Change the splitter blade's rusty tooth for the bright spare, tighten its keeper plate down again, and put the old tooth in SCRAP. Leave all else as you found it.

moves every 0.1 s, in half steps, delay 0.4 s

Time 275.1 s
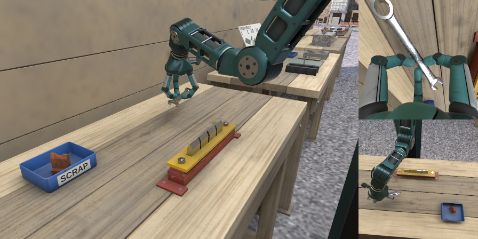C523 R503579476500600501521501402018t500483635i518510637m487508635e552536414

R479458398497472499500
R477458404497474499500
R478462410497478499500
R480466418497482499500
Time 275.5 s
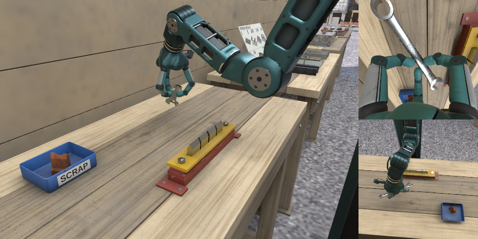C523 R499570454500600501541501409018t500483635i518510638m487507635e554540403

R483470428500486500500
R486472438500490500500
R488476447498492501500
R490482458497492499500
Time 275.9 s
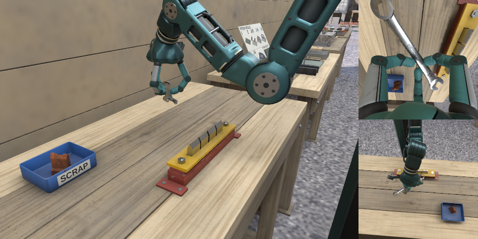C523 R495562434500600500556500417018t500483635i518510638m487507635e554542397

R493490477
hold
hold
hold
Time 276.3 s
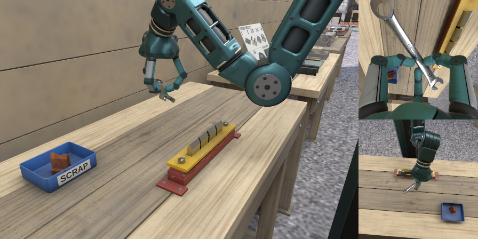C523 R492557421500600500562501422018t500483635i518510638m487507634e552541393

B499500500
B491500500
R502498499 B479500500
R506496499501500502500 B472500500
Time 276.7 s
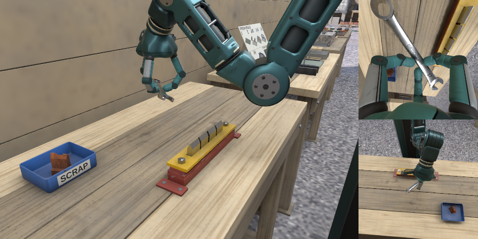C523 R491556419500600500563499423018t500483635i518510638m487507634e550541392

B477500500
B489500500
hold
hold
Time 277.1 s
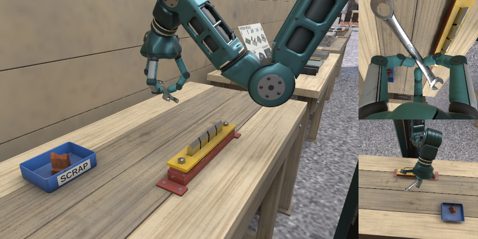C523 R496556419501600500563499423018t500483635i518510638m487507634e554541392

hold
hold
hold
hold
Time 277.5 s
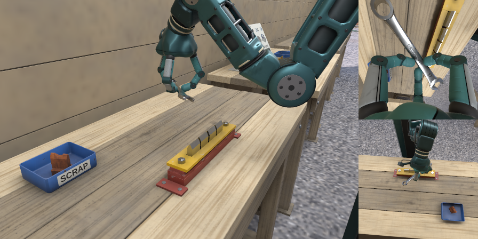C523 R502555418499600500563500423018t500483635i518510638m487507634e561541391

hold
hold
R491496496503508510500
R490488489505516522500
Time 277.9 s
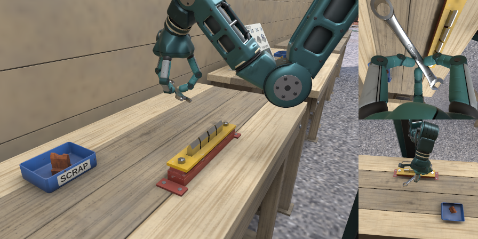C523 R502555418500600500563500423018t500483635i518510638m487507634e560541391

R489482483506522533500
R483482480505528540500
R476488476502538546500
R472492472495544552500
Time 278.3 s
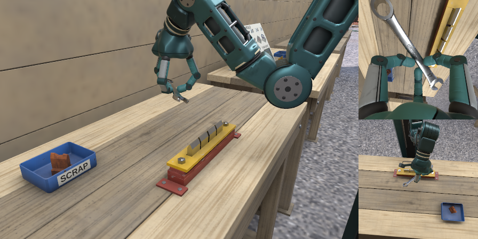C523 R500555417495600501560504420018t500483635i518510638m487507634e561541391

R471494470487548554500
R474496468478550554500
R476500467471550553500
R478502466465548550500
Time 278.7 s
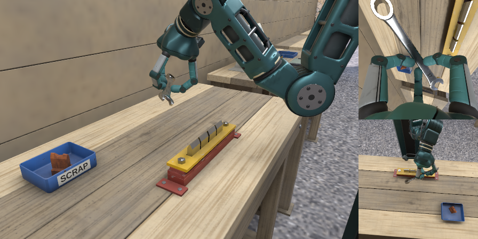C523 R495552413466594508536521409018t500483635i518510638m487507634e569544386

R480504465455546544500
R480506465448544538500
R483508464444542531500
R486510460440542524500
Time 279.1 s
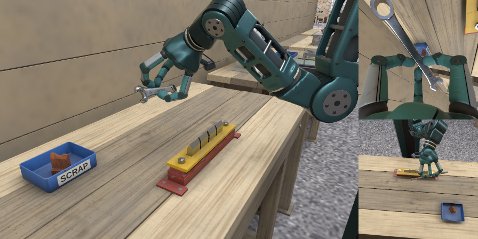C523 R489551406436576512494511401018t500484635i518510638m487507634e578546383

R488510459435540518500
R489510461433538514500
R492512463432538513500
R498516461431538511500
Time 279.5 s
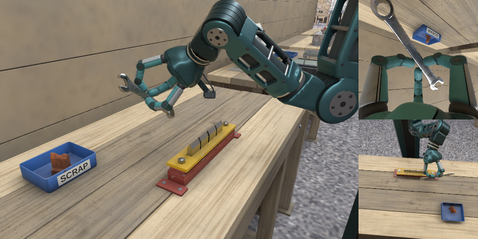C523 R484553398421561510465469412018t500484635i518510638m487507634e580546382

R502518461430536509500
R508520460430534509500
R513522460430534505500
R515522459430534500500
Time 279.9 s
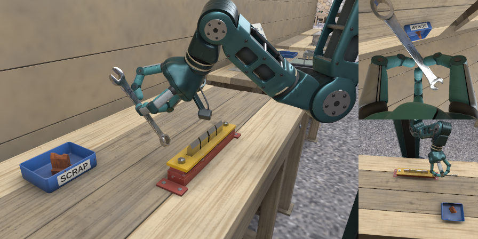C523 R482555390417556505450429450018t500484635i518510638m487507634e577546382

R519526459433536492500
R523528457434536485500
R528530458438538476500
R532532461442538467500
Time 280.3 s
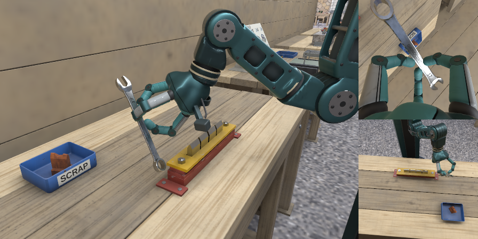C523 R484560381415552499448415505018t500484635i518510638m487507634e581546383

R534534462451538462500
R535534464462538461500
R535534468471536461500
R534534474476534463500
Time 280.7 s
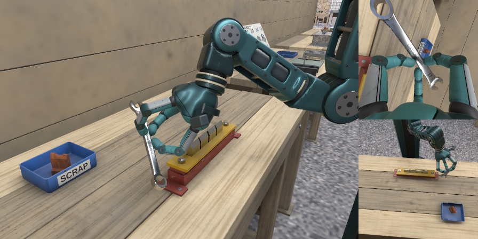C523 R489566372422562496446437556018t500484635i518510638m487507634e585546383

R531536477484530465500
R528536481491526469500
R525534483495522473500
R520532487495518478500
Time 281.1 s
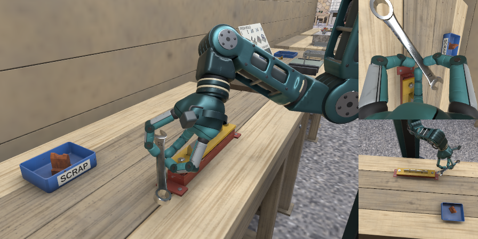C523 R497574364441581496453470583018t500484635i518510638m487507634e584546383

R514528493497512486500
R507522496498506492500
R504514498
hold
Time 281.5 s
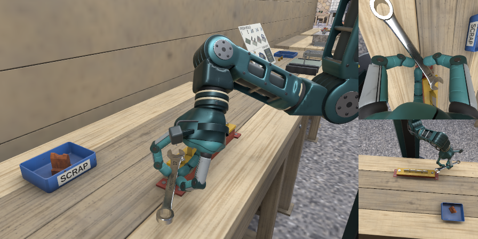C523 R504582360460592500464485592018t500484635i518510638m487507634e583546383

hold
hold
hold
R501504502500502504500
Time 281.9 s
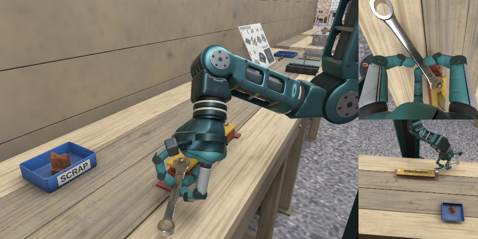C523 R505587360465594500468488594018t500484635i518510638m487507634e583546382

R502510504501502506500
R504512507500502509500
R502510508500502509500
R501506511
R498500510
R500500509
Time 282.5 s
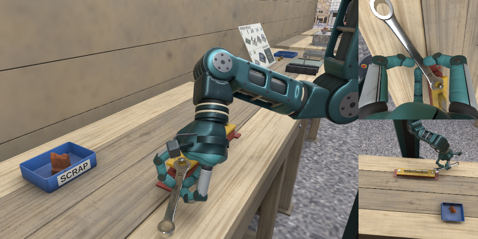C523 R505588360463593501469487594018t500484635i518510638m487507634e585546383

R499500507
R500498504500500496500
R499498503498500492500
R499498503499500489500
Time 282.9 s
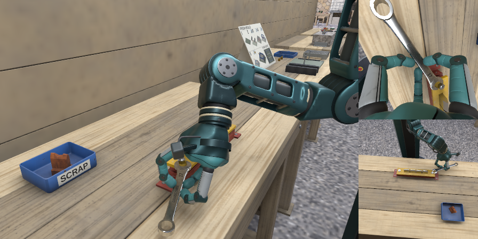C523 R505589362459591501470485594018t500484635i518510638m487507634e588546383

R499498503500500491500
R499498503499500494500
R500498504498500496500
R500500504500500500500
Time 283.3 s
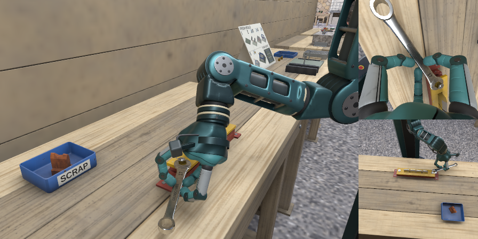C523 R505589363462592501470487594018t500484635i518510638m487507634e586546383

R500500504500500504500
R500500504500500504500
hold
hold
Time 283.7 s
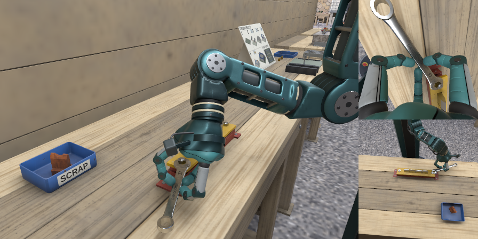C523 R505589364467594500469489594018t500484635i518510638m487507634e584546383

hold
hold
R499498503
R499500507
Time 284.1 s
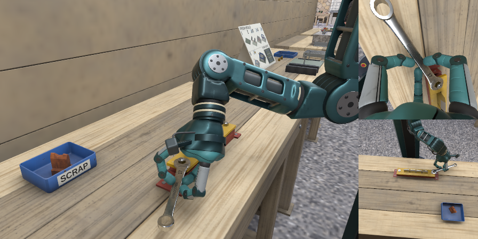C523 R505589365465594500469488594018t500484635i518510638m487507634e585546383

R500500509
R500500509
R497498508500502500500
R494498505500508500500
R488498504501516502500
R486500503501522502500
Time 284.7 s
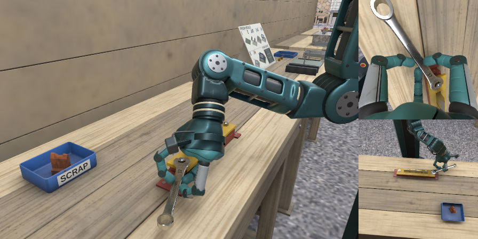C523 R505589366465594500469488594018t500484635i518510638m487507634e585546383

R479500504500528500500
R476500506500534500500
R473500509500538500500
R474500511500538500500
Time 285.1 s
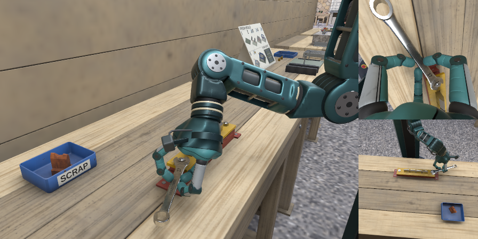C523 R504589367464593502475488596018t500484635i518510638m487507634e584546383

R475500513500538500500
R475500513501538502500
R476500515501538502500
R478500518499536503500
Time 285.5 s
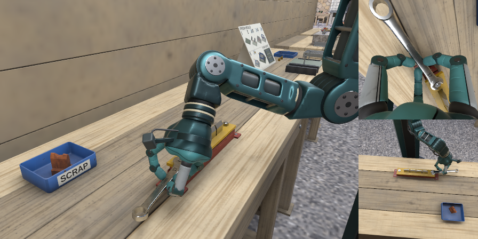C523 R499589368466593511498488599018t500484635i518510638m487507634e583546383

R477500521498538501500
R477500521500538500500
R478500523500538500500
R480500526501538502500
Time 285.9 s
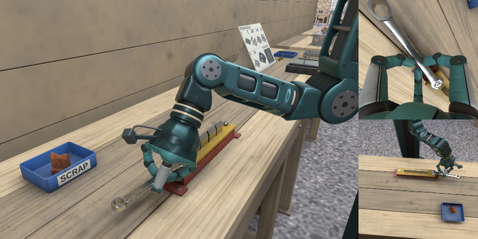C523 R494589370470593520526487596018t500483635i518510638m487507634e580546382

R481500528501538502500
R482500530500538500500
R484500531500540500500
R486500534500540500500
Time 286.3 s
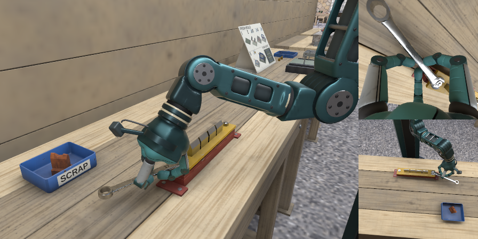C523 R490589374477593527550488586018t500483635i518510637m487507634e577546382

R487500536500538500500
R490500537503538501500
R492500536503538501500
R494500537500536500500
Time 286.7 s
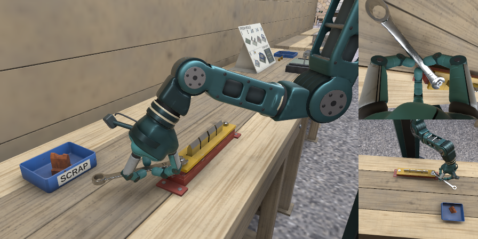C523 R488589379485593532572488569018t500483635i518510638m488507634e573545381

R498500535500532500500
R499500532502526499500
R501500529502520499500
R502500526500516500500
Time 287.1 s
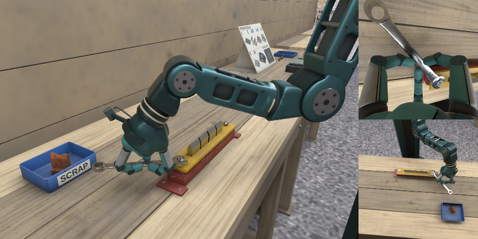C523 R486589383493593536587488548018t500483635i518510638m488507634e570544380

hold
R501500520502506499500
hold
hold
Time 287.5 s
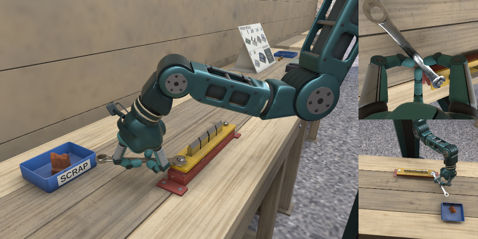C523 R486589387500593536594488532018t500483635i518510638m488507634e567543380

hold
R502500508502494499500
R502500499502484499500
R502502495502480499500t500501500i495497496
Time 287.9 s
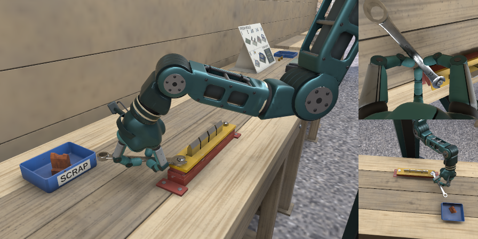C523 R486589388501593536595488528018t500483635i518510638m488507634e567543380

R503502492502484499500m501500500
R502500495502490499500
R497498495
R494498497
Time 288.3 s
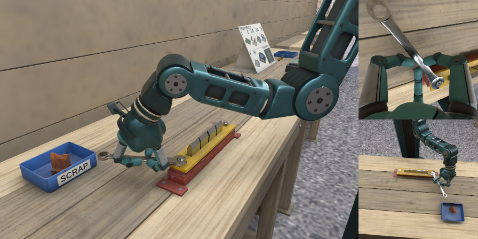C523 R486589388499593537594488533018t500483635i518510638m488507634e567544380

R492498497
R488498499
R486498498i495497497
R482498496
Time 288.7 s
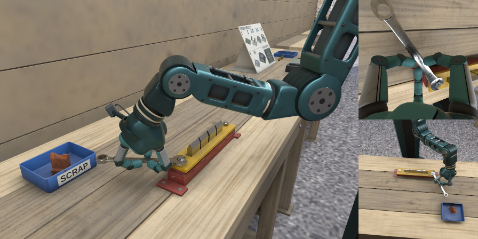C523 R485589387496592538591487540018t500483635i518510638m488507634e568544380

R479496495
R479494495
R480492497
R482488496
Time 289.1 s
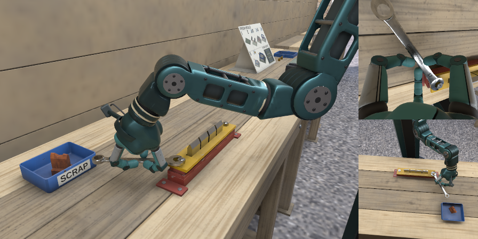C523 R483589386497593538591487540018t500483635i518510638m488507634e566543380

R485484497
R489488497
R497496499
hold
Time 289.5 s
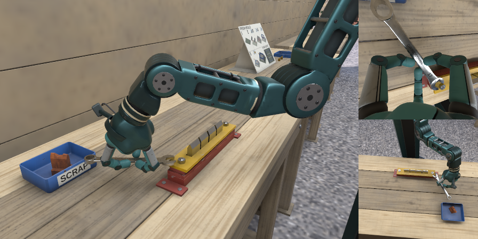C523 R479588385497592538591487540018t500483635i518510638m488507634e562542379

hold
hold
R500498500
hold
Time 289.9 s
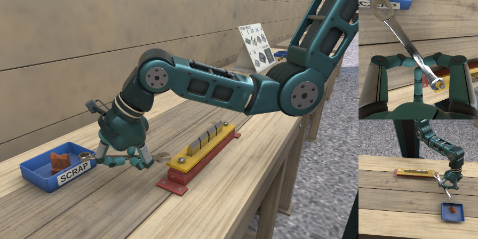C523 R476586384496593538591487540018t500483635i518510638m488507634e559541379

hold
R500496500
R500484500e500486500
R500470500e500470500
R500456500e500458500
R502446499e498456501
R500446500e498456501
R500454500e500458500
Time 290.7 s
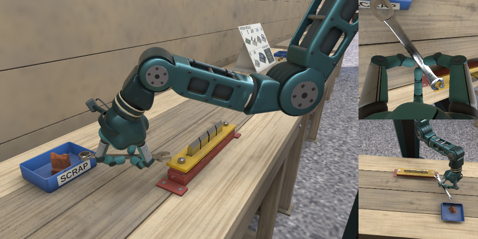C523 R477585385497593538591487540018t500483635i518510638m488507634e559540379

R500462500e500458500
R500460500e500458500
R500456500e500458500
R500456500e500458500
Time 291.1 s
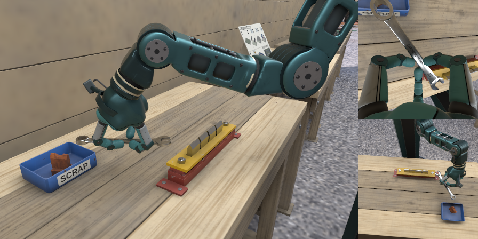C523 R476574385496593538591487540018t500483635i518510638m488507634e559531379

R500458500e500458500
R500464500e500458500
R500472500e503460501
hold
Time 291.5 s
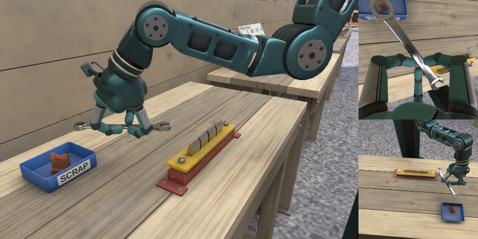C523 R476566385496593538591487540018t500483635i518510638m488507634e559522379

hold
hold
R500496500
hold
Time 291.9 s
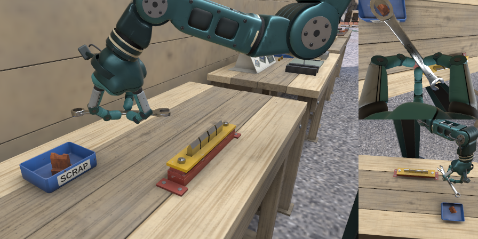C523 R476558385496593538591487540018t500483635i518510638m488507634e559513379

R501498502500498500500i494497496
R501498511501488502500t500501499i494496495m502499499
R501500524501476506500
R502504539504462507500
R502506548507450505500
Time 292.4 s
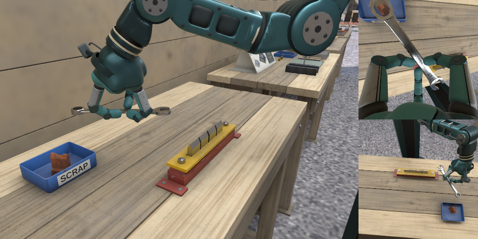C523 R476558385496593538591487540018t500483635i518510638m488507634e559512379

R503506555514440502500
R504508559519434497500
R504510561523428493500
R505510563528428488500
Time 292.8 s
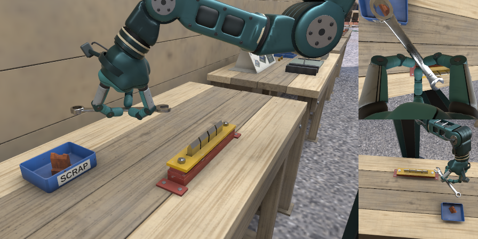C523 R476558389487592538583489555018t500484635i518510638m488507634e563514381

R508510559533428485500
R510510558536430482500
R512510554535432475500
R512508554534436471500
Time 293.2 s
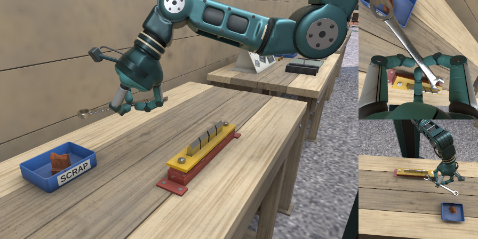C523 R477560401471587539549479585018t500484635i518510638m488507634e567515386

R513508552533436465500
R517508550533438460500
R519508549531438459500
R520508548530440458500
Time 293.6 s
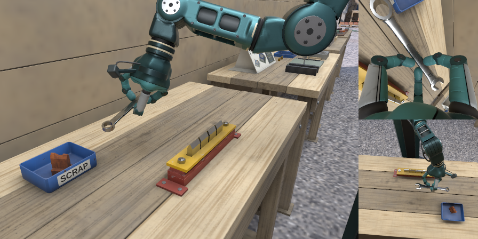C523 R479563414461582541498454589017t500484635i518510638m488507634e564514389

R524508546527440457500
R526510545527440457500
R527510544525438458500
R528510542524438456500
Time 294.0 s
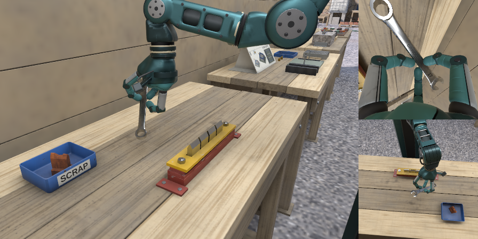C523 R482565425464583543447444563017t500484635i518510638m488507634e557511393

R530510541522438455500
R533510542522438455500
R535512541520438456500
R536512540519438454500
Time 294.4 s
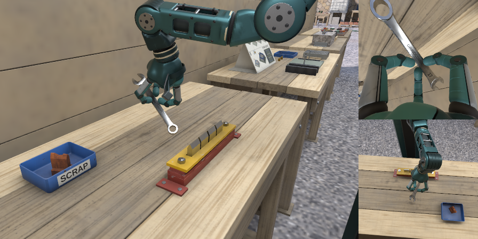C523 R488567435470584545411458520017t500484635i518510638m488507634e553509394

R540512538515438451500
R541512535511438452500
R543512534506438450500
R544512533501440450500
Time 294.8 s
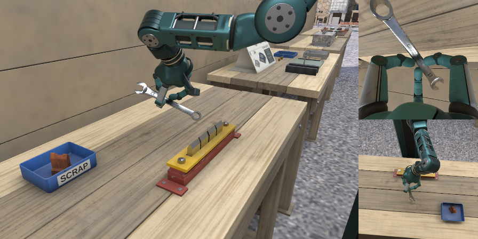C523 R495569444478586546404490473017t500484635i518510638m488507634e554510394

R545514531496442448500
R545514531491442448500
R547514530485442449500
R549514529481442451500
